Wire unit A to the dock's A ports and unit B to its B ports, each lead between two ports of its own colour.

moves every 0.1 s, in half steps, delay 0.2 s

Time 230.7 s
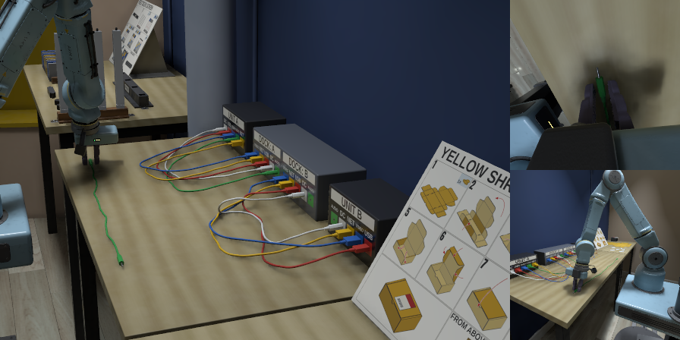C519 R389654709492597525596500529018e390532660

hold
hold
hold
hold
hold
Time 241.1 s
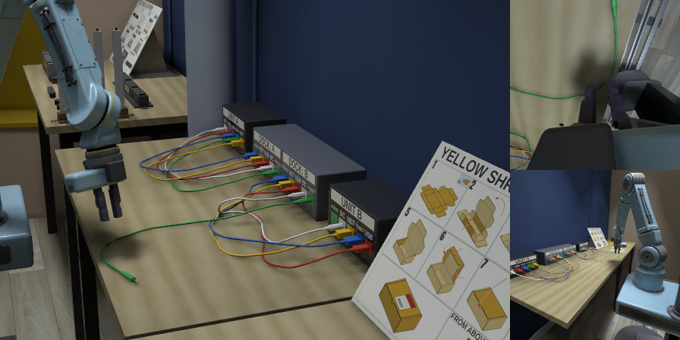C519 R435637574518597481428500431017e388522612

B500451500
B500460500
R500500500 B500474500
B500490500
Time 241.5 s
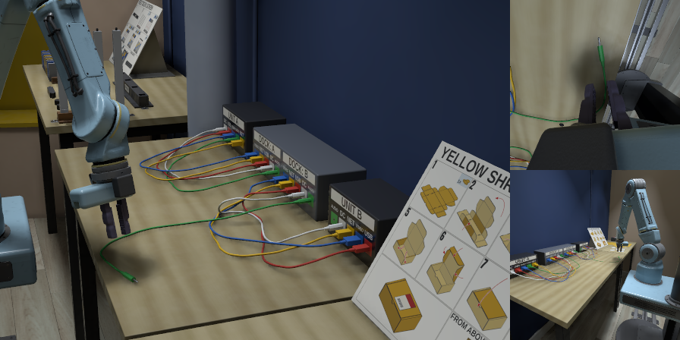C519 R442637555518597481428500431017e395522593

hold
hold
hold
hold
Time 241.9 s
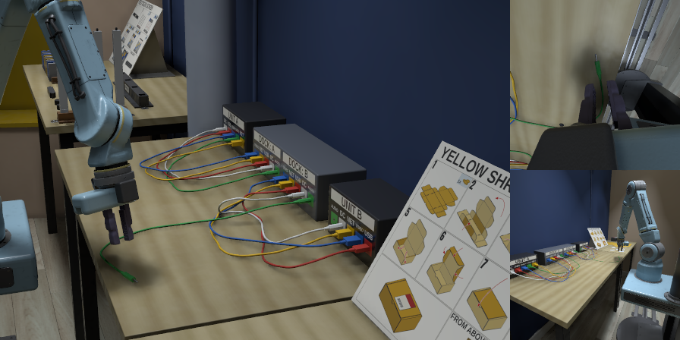C519 R443637553518597481428500431017e396522591

R500502500
R505518496
R509538494500502500500
R511554491
R510560492500502500500
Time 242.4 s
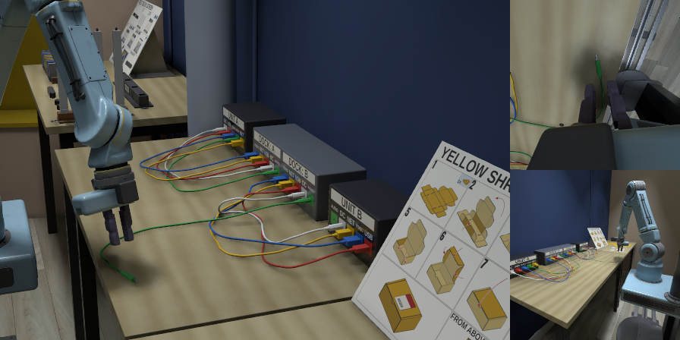C519 R444641552518597481427500431017e400524589

R506554495
R503540499
R500524500
R500514500
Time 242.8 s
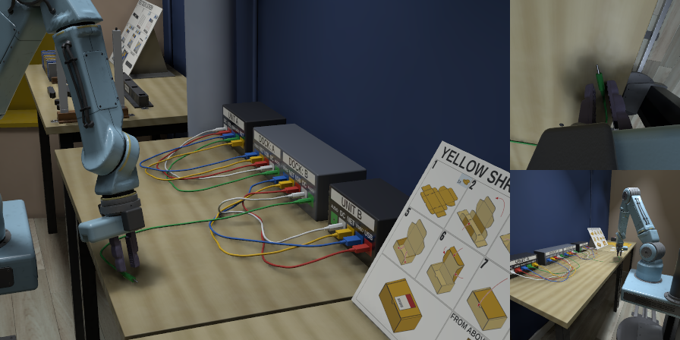C519 R446652551517597481427500432017e409530583

hold
hold
R500502500500500500483
hold
